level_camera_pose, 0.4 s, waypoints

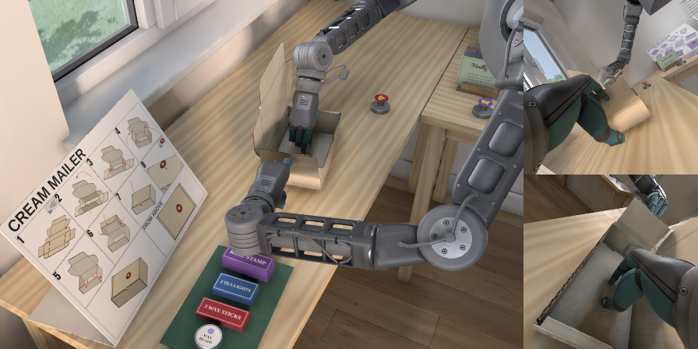R 93 856 1089, -1 100 -1, -29 -1 -96, 16, tips 15 25 124, 15 68 125, 6 44 74, -10 41 66. L 31 789 871, 21 72 66, -20 69 -69, 49, tips 15 -5 124, 15 -95 125, 6 -43 75, -10 -40 66. Base. Camera 873, -2 66 75, 100 2 0
R523714522499600499471499404016t500500500i500500500m500500500r500500500 L508697468521572566480569431049t500500500i500500500m500500500r500500500 B500500500

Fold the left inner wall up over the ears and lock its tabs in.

R526718522501600499471499404019t508497501i500501500 L510696472522569569481572434049i500501500
